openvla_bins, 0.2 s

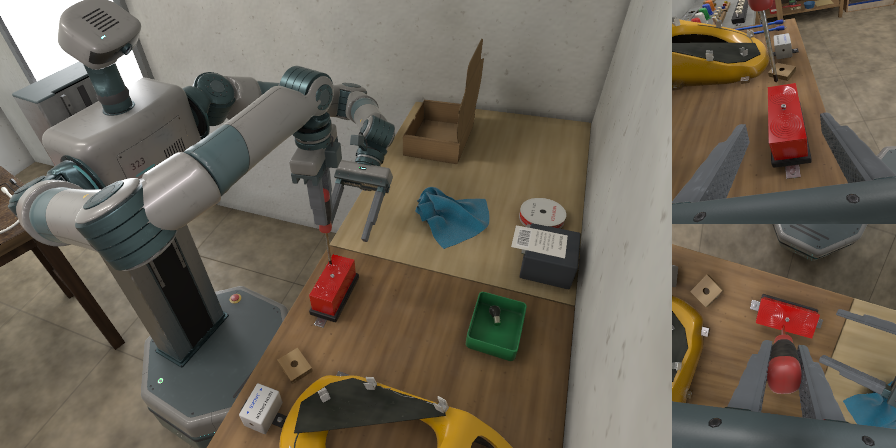R -25 -23 925, 9 74 67, 28 -67 69, 29. L 24 17 1089, -30 93 -22, -91 -21 35, 85. Base. Camera 875, -9 -73 -67

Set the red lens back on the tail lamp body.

128 134 134 127 120 121 37 128 128 128 128 128 128 169 128 128 128
